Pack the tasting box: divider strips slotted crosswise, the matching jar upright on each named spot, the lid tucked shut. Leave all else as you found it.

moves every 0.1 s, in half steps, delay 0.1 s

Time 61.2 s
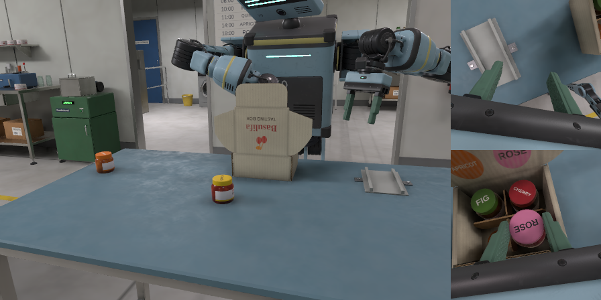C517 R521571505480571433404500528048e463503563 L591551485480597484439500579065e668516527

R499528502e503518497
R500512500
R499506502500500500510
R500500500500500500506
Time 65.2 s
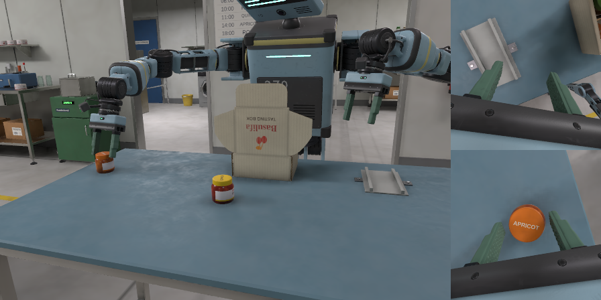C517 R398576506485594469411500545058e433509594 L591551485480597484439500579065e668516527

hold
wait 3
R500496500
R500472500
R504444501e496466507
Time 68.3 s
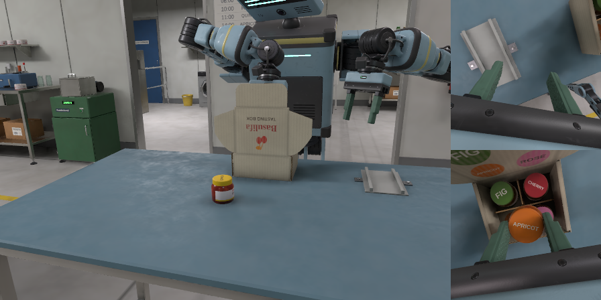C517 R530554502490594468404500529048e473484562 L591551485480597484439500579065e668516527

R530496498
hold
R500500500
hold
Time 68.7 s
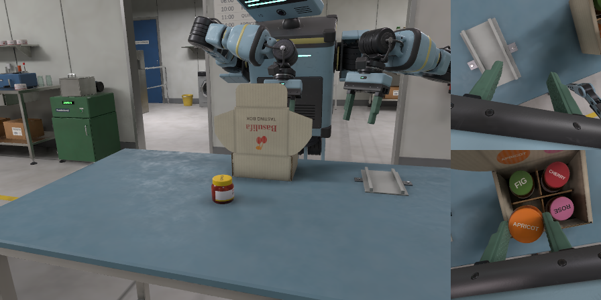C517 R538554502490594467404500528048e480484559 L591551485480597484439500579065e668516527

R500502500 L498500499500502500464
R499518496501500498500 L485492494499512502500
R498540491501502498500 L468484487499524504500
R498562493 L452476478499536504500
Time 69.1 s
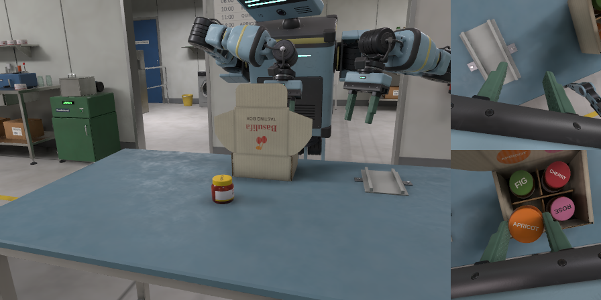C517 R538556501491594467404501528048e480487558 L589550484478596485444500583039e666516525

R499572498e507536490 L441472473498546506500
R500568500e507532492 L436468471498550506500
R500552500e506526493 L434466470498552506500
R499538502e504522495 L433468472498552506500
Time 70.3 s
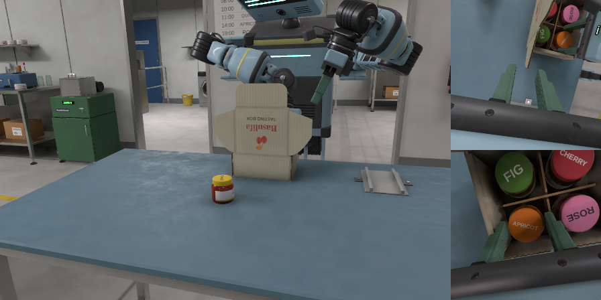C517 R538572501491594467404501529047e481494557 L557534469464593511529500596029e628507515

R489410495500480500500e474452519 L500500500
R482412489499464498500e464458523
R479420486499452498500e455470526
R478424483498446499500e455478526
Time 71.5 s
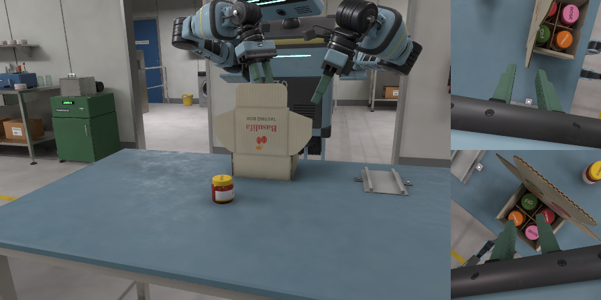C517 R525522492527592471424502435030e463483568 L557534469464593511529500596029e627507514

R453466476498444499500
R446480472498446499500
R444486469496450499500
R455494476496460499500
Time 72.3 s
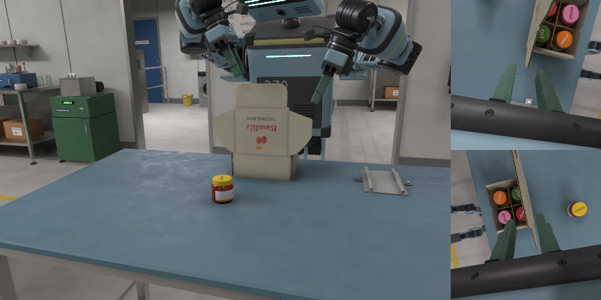C517 R508515484541590488471500404030e470488563 L557534469464593511529500596029e627507515

hold
R507516498495502503500
R515532498491502504500
R520544495493500502500e484516504
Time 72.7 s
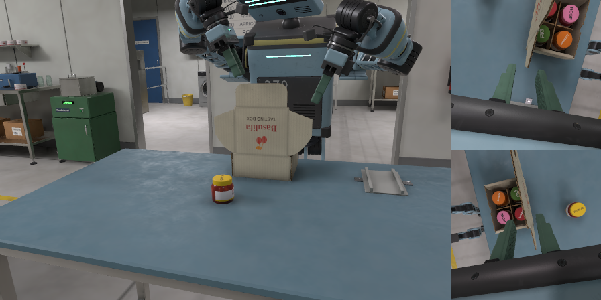C517 R509517483540591485470497405030e467489563 L557533469464593511529500596029e627507515

R521544493e496514499
R519540493
R516534494500500500470
R509516496
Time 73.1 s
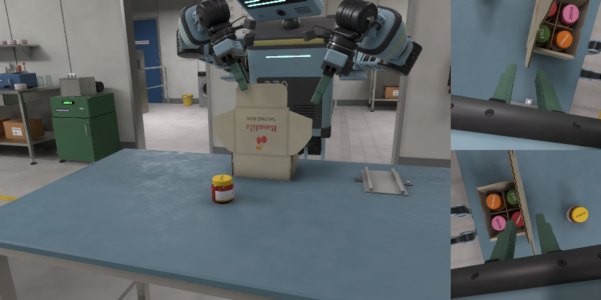C517 R513526482539590484471495405030e467492563 L557534469464593511529500596029e627508514

R502506501
hold
hold
hold
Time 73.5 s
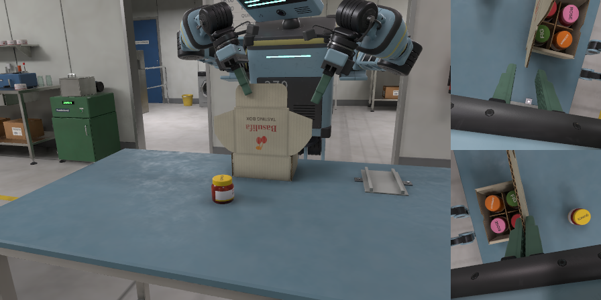C517 R514528482539590483471495405002e467493562 L557533469464593511529500596029e628507514

R498500499498500501500
R498502499488500505500
R499504502475500507500
R500506506461500514500
R500508508449502517500
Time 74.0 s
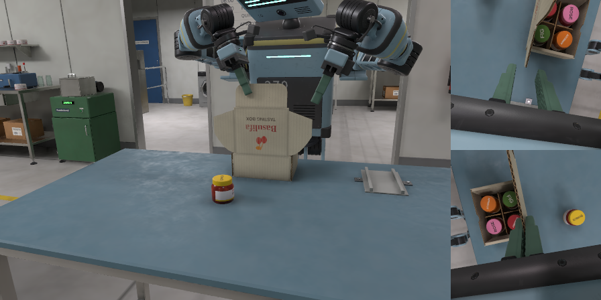C517 R514528482536589472471482406002e460493567 L557533469464593511529500596029e627507514

R500512508441500518500
R500516506438500520500e444498548
R500518506443500519500e460496538
R501518504447498516500e471506527
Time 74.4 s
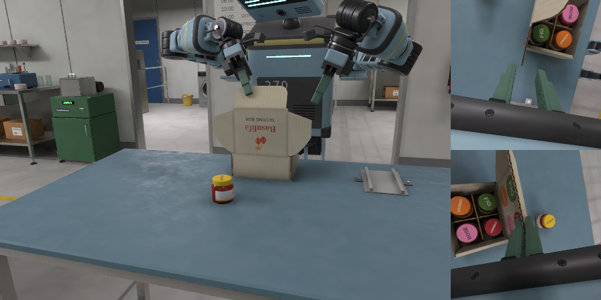C517 R515529484524573436475441423002e448492576 L557533469464593511529500596029e627507515

R501520502450498515500
R501520502452498515500
R502522501452496515500
R502522499452496515500e488598507
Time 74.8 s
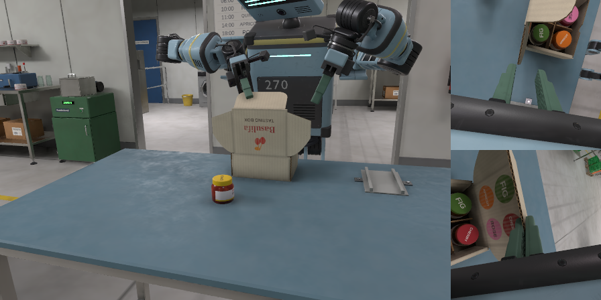C517 R515532485516546413484414452002e444502579 L557534469464593511529500596029e627507515

R503522497452496515500e493624510
R502522494450498515500e503638518
R502522492449498517500e513642527
R502520494454498514500e520626531
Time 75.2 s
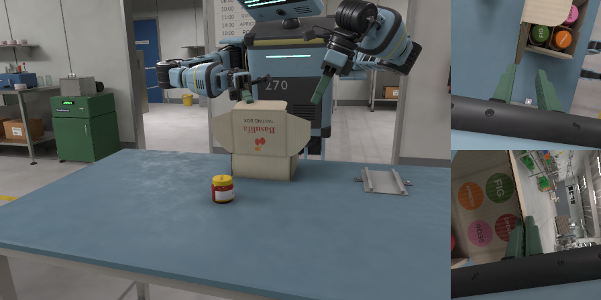C517 R514536485513511402496401488002e444530583 L557533469464593511529500596029e627507514

R500518494463500512500e521594527
R501510498484500506500e513542514
R503500505509500498500
R505492512529500492500
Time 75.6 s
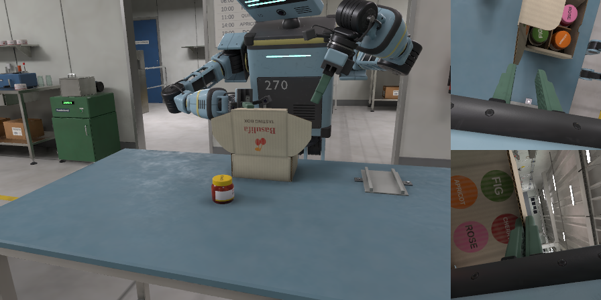C517 R515538484514492401502400509002e446541586 L557533469464593511529500596029e627507515

R505486518541500487500
R505486518541500487500
R504490516534500489500
R503496511521500492528
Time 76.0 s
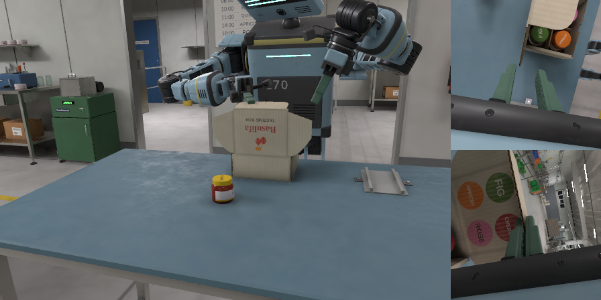C517 R516535488514519403494402480002e443529583 L557533469464593511529500596029e627507515

R501500504509500496500
hold
hold
hold
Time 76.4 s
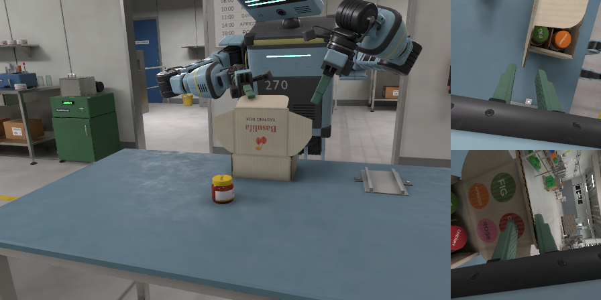C517 R516535489515525404492404473030e443527583 L557534469464593511529500596029e627507515

hold
R495498511
R483494530
R467488549502500499500
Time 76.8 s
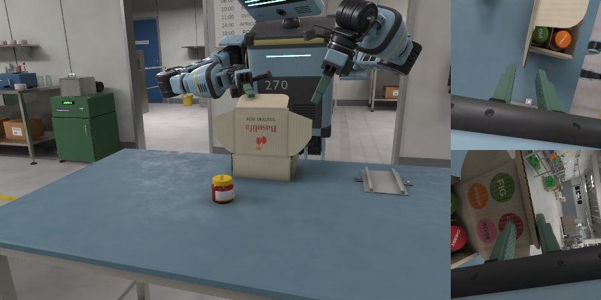C517 R515534491515525404492404474030e441527585 L557534469464593511529500596029e627507515

R454486558509500498500e456470552
R450490542522502496500e461452543
R451496511540502491500
R451498488552502486500
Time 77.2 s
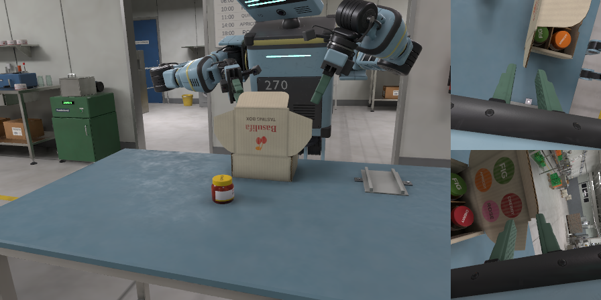C517 R506532500515535408489408463030e433518594 L557533469464593511529500596029e627507515

R453498482554502485500
R454500485557502483500e506458487
R458500486559502484500
R465502484561500482500
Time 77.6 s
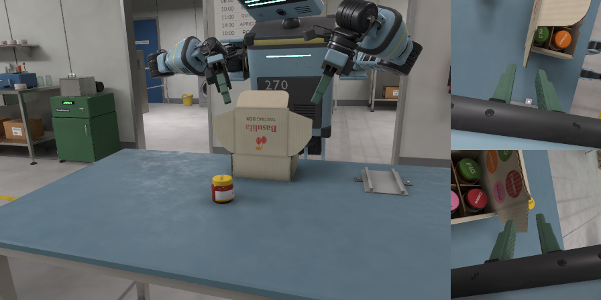C517 R495532497520567428479432430030e434508591 L557533469464593511529500596029e627507515

R475506480563500483500
R481508478561502482500
R485506479556502485500
R486504483552502486500
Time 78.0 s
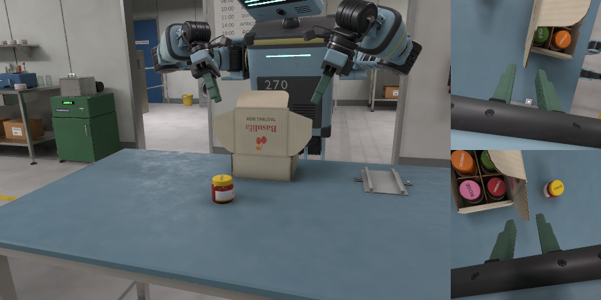C517 R490532493528587459473467410030e441504582 L557534469464593511529500596029e627507515

R487502486541502489500
R489502488529502492500
R493502494518502497500
hold
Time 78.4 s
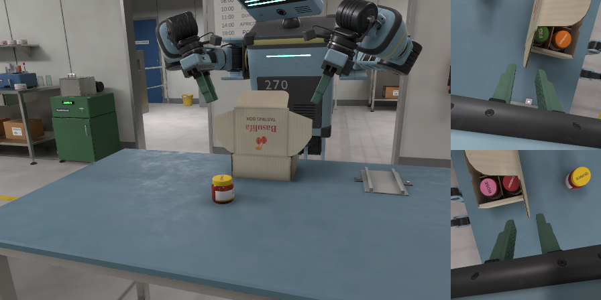C517 R488533490537592489471501404030e455501569 L557534469464593511529500596029e627507515

R498500499
hold
R498502499500500500500 L500502500
R505516497 L497518503
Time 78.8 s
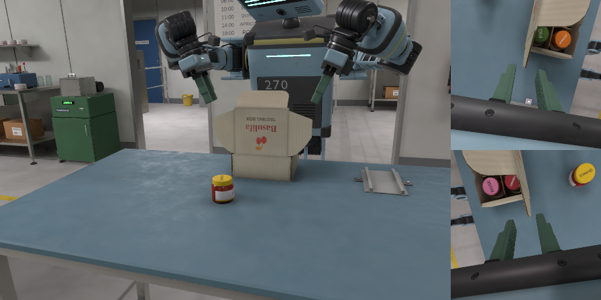C517 R488533489536593490470502404030e456501568 L557533469464593511529500596029e627507515

R512534493 L494538507
R519546491498500499500 L489550509
R521550492e499520498 L483552508
R518546495 L484548506
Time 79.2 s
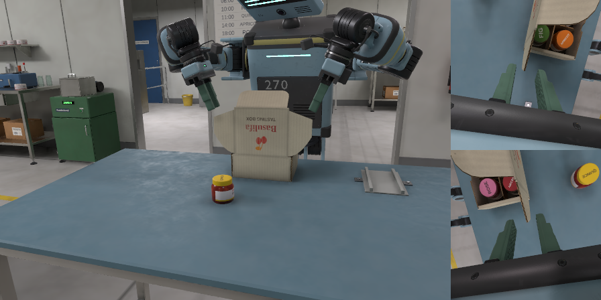C517 R490539488536593490471501404030e456504568 L555540470464593511529500596029e628511515

R514538496500502500470 L484542506502500501470
R509522496 L491522504
hold
L500502500
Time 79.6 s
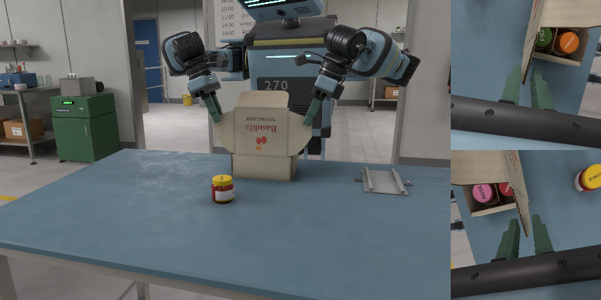C517 R493548487536593490470501405005e456508567 L552549471464593512529499596003e627516515

hold
hold
hold
R503500505499510502500 L500500506498490499500
R505500512498524501500 L501500513498476501500e532502503
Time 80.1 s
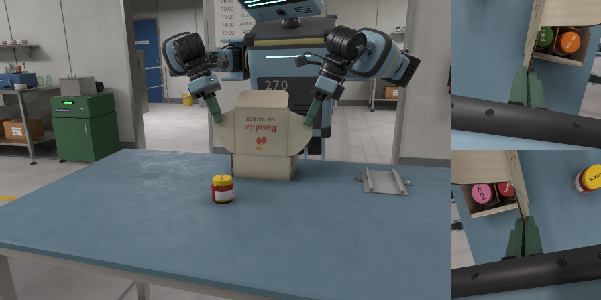C517 R493548487536593489469501405002e455508568 L552549471464593511528499596002e629517515

R509500519496538501500 L502500521496464501500
R512502522496548501500 L503500526495454503500
R514502523496552501500 L500500527497448503500
R517502520496554499500 L497498524499446504500
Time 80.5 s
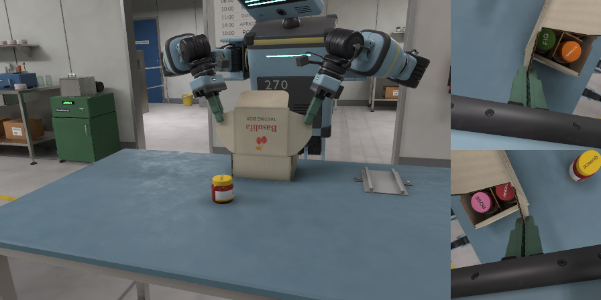C517 R495548491530592475442497418002e447508575 L553549476462592496499504600002e638518516

R518502518498554499500 L493498523501446504500
R518502516499552498500e491486508 L493498523501448504500
R519502514499552498500 L491498522501448504500e504496499
R521502512498552499500 L489498522501446504500
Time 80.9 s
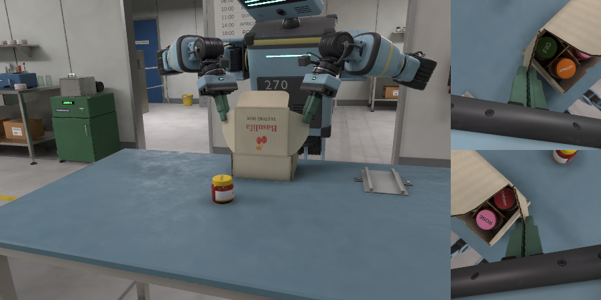C517 R498548495519591463415496447002e444506578 L552550481464591480461505592002e642519517

R522504511496552499500 L486498519500446506500
R522504509497552497500 L486500519500448506500
R524504509494552498500 L486500519498448508500
R524506509492550498500 L484502520497448510500
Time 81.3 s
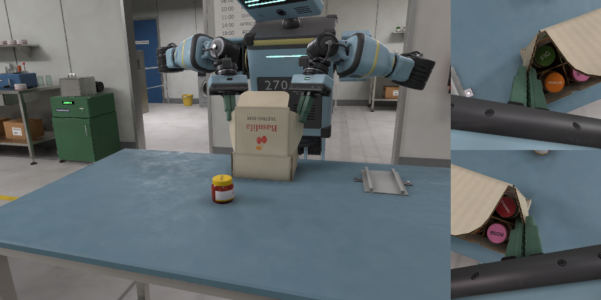C517 R502548497504590456401497485002e447505575 L550550485472590465428504569002e638520516

R526508510486548498500 L485504523492450512500
R526512512479546500500e522502481 L486508525487454515500e475512499
R524520517470538502500 L490516526478462519500e485520502
R521526523463528504500 L495522530469472520500e494530505
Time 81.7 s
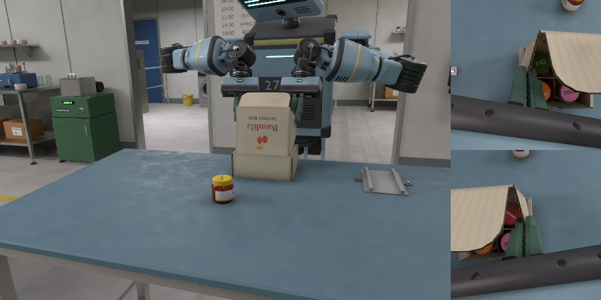C517 R507550499487583446402498521002e451506572 L547552489481583448408503539002e633523516

R517534526458516509500 L501530532461482520500e504540509
R513540527454508514500 L504534528457492519500e511544512
R512544524454502516500 L507540527455498518500e513548514
R508546521454500516500 L506542523454500516500
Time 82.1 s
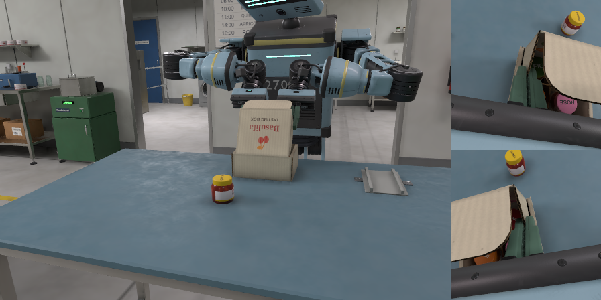C517 R511556505475558423405501532002e452515571 L548558495478559422404500527002e634532518

R508542515461498514500 L505536518461502514500
R505536510469500512500 L502530513468502511514
R505524506483500508500 L502518509481502507500
hold
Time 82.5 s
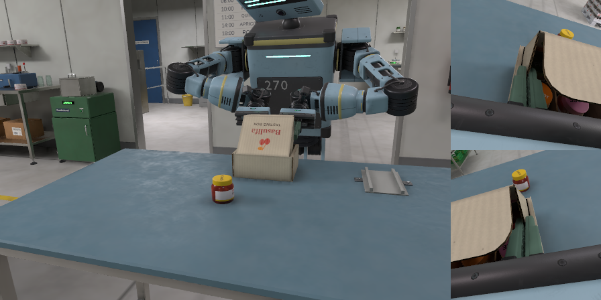C517 R512563508471533410405502531002e455523570 L549565499473533409404499528004e634539521

hold
L500500500
L510494517e501496498
L520484537502500501484e506496500
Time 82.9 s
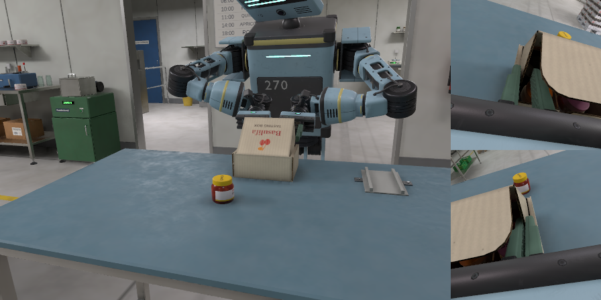C517 R512564508471530409405502531002e455525570 L549566500472531409404499529016e635540521

L530468527515508500500e538476497
L531452501530520496500e574446495
L531442478539528495500e599420497
L528442469543532496500e602412507
